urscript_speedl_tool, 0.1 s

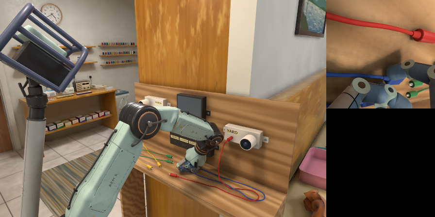R 90 554 882, -38 86 33, -67 -50 55, 27, tips 0 28 102, 15 9 132, -15 9 132. Base. Camera 1393, -1 27 96, 100 3 0

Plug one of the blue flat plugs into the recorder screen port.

speedl(in_tool([0.000, 0.000, 0.000, 0.00, 0.00, 0.00]), a=5)
rq_move(206)
set_thumb([0.000, 0.000, 0.000])
set_index([0.000, 0.000, 0.000])
set_middle([0.000, 0.000, 0.000])
set_base([0.000, 0.000, 0.00])
